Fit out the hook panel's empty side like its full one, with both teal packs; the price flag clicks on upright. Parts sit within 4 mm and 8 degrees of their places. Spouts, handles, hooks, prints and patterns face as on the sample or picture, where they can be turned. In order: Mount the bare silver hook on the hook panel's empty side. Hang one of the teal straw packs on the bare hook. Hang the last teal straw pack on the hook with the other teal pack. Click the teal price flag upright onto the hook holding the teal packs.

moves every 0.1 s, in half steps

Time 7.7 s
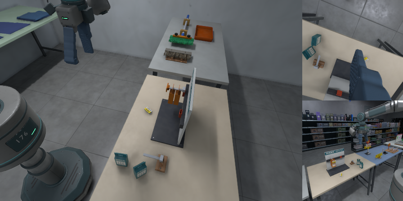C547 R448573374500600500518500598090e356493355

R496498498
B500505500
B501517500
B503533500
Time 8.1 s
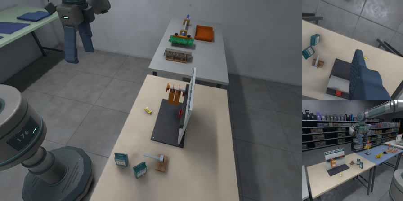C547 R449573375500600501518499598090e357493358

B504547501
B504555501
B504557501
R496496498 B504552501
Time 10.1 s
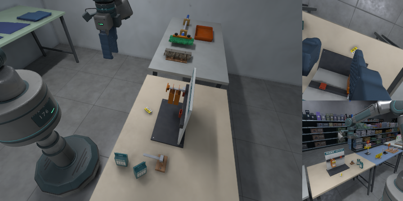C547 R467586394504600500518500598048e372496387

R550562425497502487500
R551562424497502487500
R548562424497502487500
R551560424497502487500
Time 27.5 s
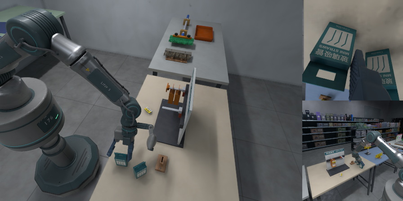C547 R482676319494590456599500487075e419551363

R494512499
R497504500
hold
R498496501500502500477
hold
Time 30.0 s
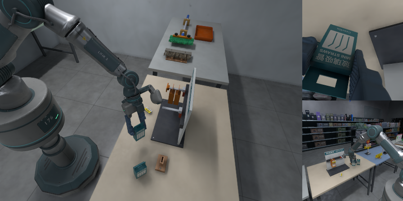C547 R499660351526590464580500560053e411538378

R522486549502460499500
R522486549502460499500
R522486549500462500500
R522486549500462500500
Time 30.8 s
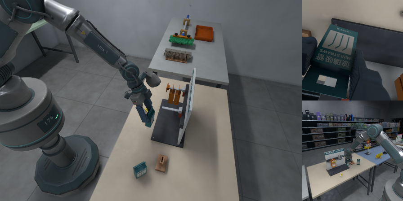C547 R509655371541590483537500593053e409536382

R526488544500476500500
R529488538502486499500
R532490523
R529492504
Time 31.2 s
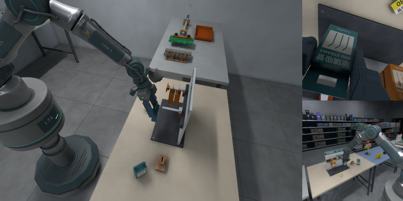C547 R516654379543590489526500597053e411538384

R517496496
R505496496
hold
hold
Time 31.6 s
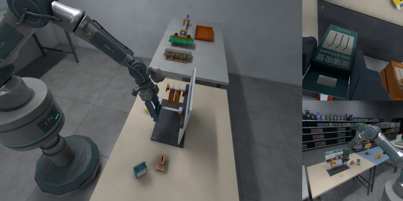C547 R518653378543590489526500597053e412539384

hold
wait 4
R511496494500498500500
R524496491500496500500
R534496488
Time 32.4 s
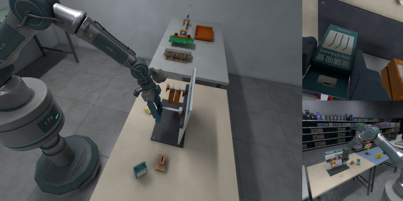C547 R521653377543590489524500597053e414541383

R535496489
R541494487
R545496486
R550496485
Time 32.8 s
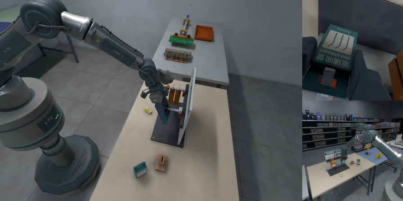C547 R529653375543590489524500597053e418547382

R548498486
R536498491
R522500495500500500522
R507498499
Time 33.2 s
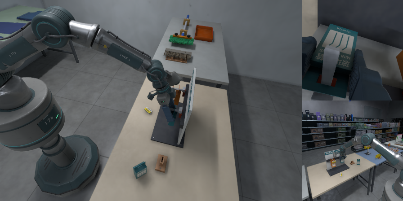C547 R537653373542590490524500597061e423554381

R500498500
hold
hold
hold
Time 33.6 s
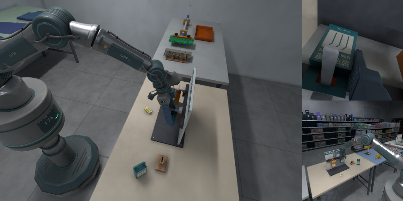C547 R537654373542590489524500597075e423555381

hold
hold
hold
R488496507
R473494514
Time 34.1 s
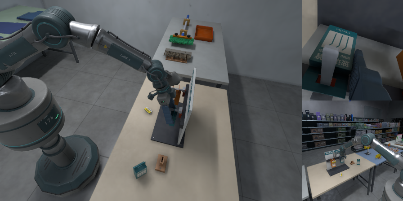C547 R537654374542590490524500597075e423554381

R447488523
R421486524
R404486512
R400488492500504500500
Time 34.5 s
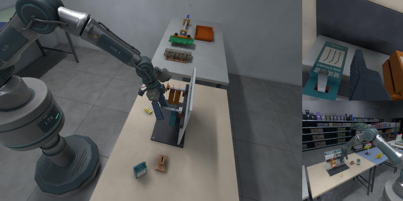C547 R523652378543590489524500597075e415542384

R415496456500516500500
R435504424500530500500
R450508409500536500500
R458508408500538500500
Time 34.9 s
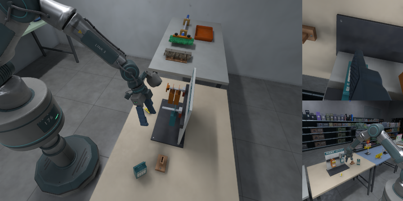C547 R510652368542589484537500593075e408534380

R463504408499540498500
R468504407497540500500
R475506407497540500500
R482506406497540500500
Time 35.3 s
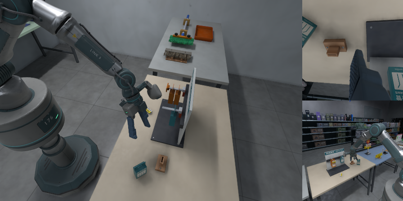C547 R503654349536589473561500579075e407534374

R492506405499540498500
R499504405499538498500
R502506408497534500500
R502504415496528498500
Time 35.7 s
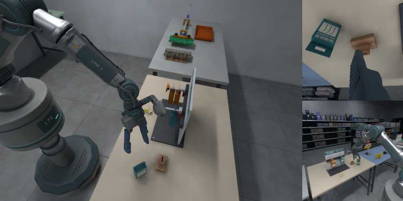C547 R502655330528589464580499560075e411539367

R502502433497518500500
R501500455499508498500
R499498477
hold
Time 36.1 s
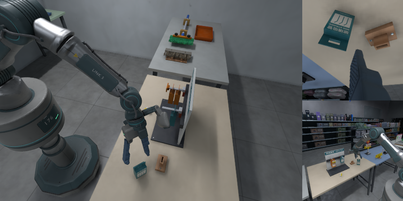C547 R503656317524588460586500550075e412542362

hold
hold
hold
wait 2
R500498503
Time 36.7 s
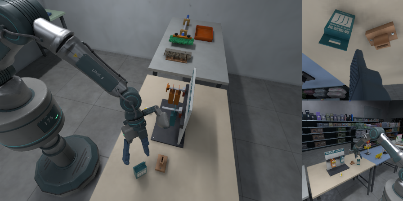C547 R503656317524588460586500551075e412542362

hold
hold
hold
R497514497
R498534494
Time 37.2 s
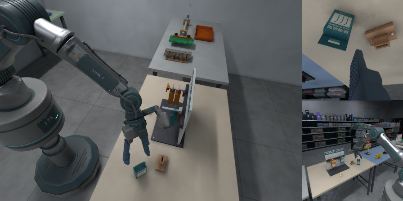C547 R503657317524588460586500551075e413543362

R498556488
R500560487
R498554488
R498540491
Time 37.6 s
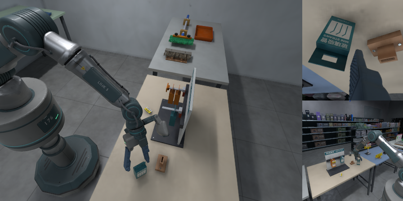C547 R503668315524588460586500551075e417550360

R498530494
R496526495
R496522495
R495520494
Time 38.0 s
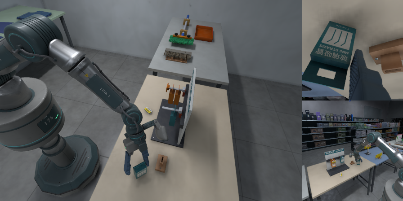C547 R503675313524588460586500551075e419554358

R496512495
hold
hold
R497496503500500500477
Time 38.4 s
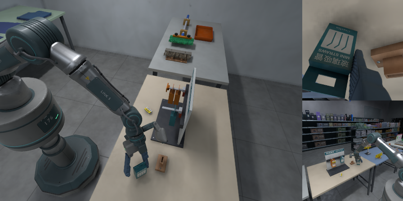C547 R502677312524588460586500551075e419555358

hold
hold
hold
hold
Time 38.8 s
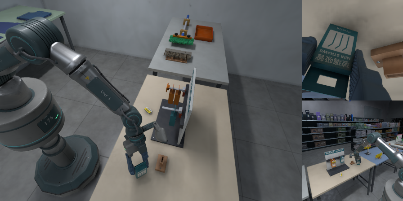C547 R502677312524588460586500551053e419555358

R498498501500500500497
hold
hold
R497498500500500500496
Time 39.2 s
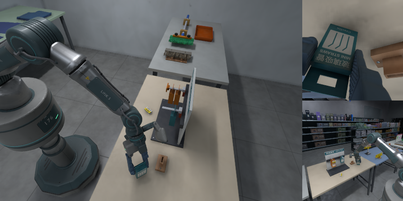C547 R502677312524588460586500551052e420555358

R497498500500500500509
R498498501500500500490
hold
R498498501500500500509
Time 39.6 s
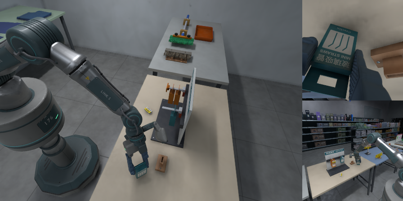C547 R502677312524588460586500551052e420555358

R498498501500500500490
hold
hold
R497476503500500500509
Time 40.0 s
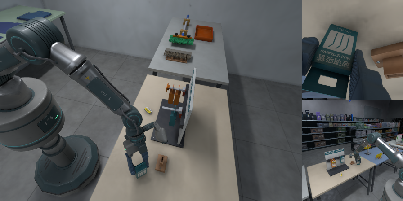C547 R502677312524588460586500551051e420555358

R499454508500498500500
R504436536499494498500
R506438567500486500500
R512450594500476500500
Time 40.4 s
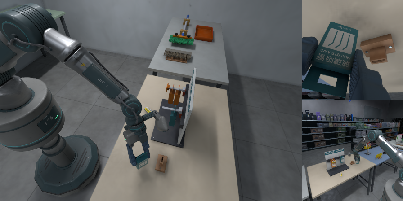C547 R503667319526588461584500555052e416548362

R515466599500466500500
R514476602500460500500
R514476602500460500500
R513476604501460502500
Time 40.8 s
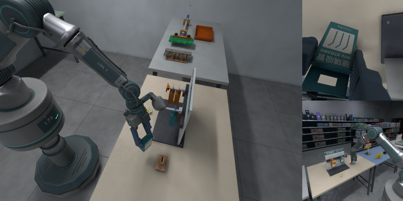C547 R507661342536588469564500576052e413541371

R513476604501460502500
R513478601502460499500
R514478602502460499500
R513476601502462499500
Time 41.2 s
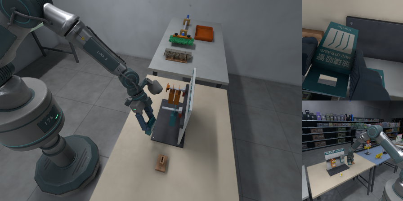C547 R510657360543588479544500590052e411537378

R512478596501466502500
R513480582501476502500
R518484563500486500500
R524488532502494499500
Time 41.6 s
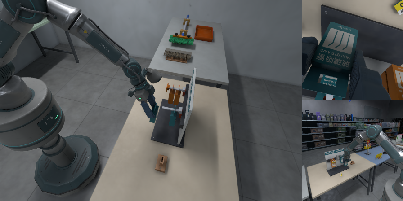C547 R514653378545588487526501597052e410536384

R528492508
R519496495
hold
hold
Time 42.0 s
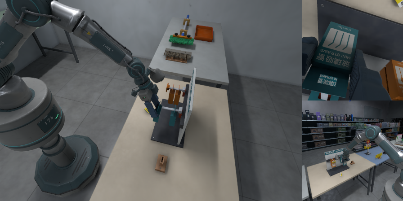C547 R518653378545588488526500597052e412539384

hold
R497496500
hold
R499496498
R497496497
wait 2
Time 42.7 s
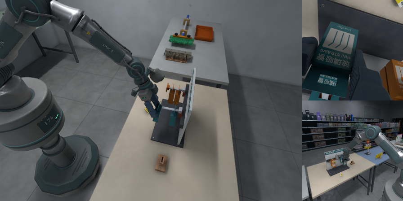C547 R518653378546588488526500597052e412538384

hold
R506496498499498496500
R515494496500496490500
R522494492500496490500
R528494490
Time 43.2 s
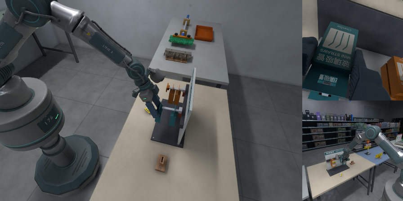C547 R521653377550586489524499597052e412539384

R536496491
R539498491
R532500492
R521500493500500500523
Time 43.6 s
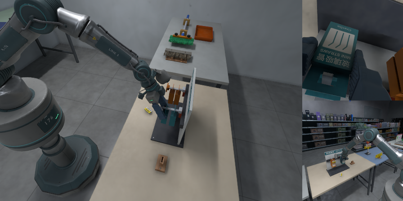C547 R528653376550586489524499597052e416544383

hold
hold
R497496500
hold
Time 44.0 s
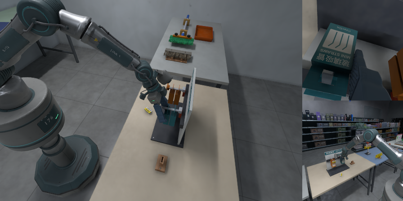C547 R529653375550586489524499597075e417545383

hold
hold
hold
R488496507
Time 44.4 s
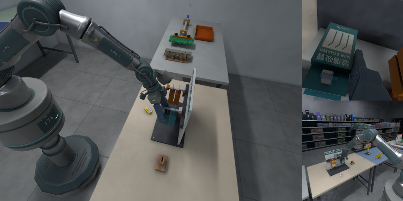C547 R530653375550586489524499597075e417545383

R474494516
R449488526
R430486532500498500492
R431498536497490505500
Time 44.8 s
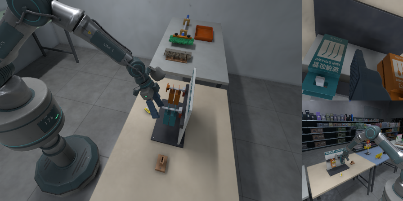C547 R519651381550586489523499597071e412539385

R446516535493480511500
R463528531493472514500
R470528527493468514500
R474524524493466514500
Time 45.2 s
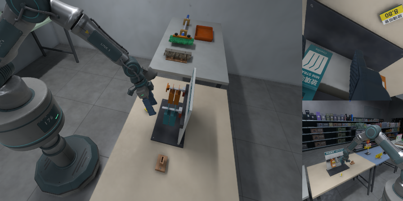C547 R512657387544590494503506600067e410537387

R475524526494464515500
R475524526497464513500
R475524526499464511500
R474524524498464510500
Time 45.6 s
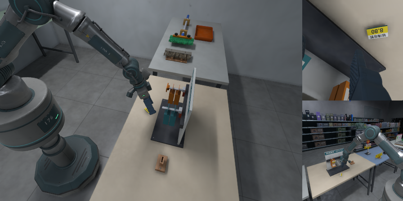C547 R507662393537593502477507597067e412539387

R475524526499464508500
R475524526502464509500
R475524526502462509500
R475524526502462506500
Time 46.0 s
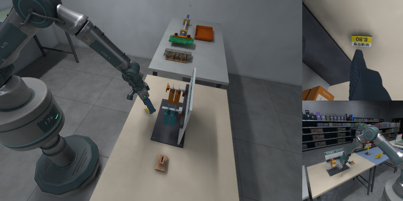C547 R503668398530595510452505588067e413541387

R473524527504462505500
R475522526505466503500
R476522525506470501500
R478520521504478502500
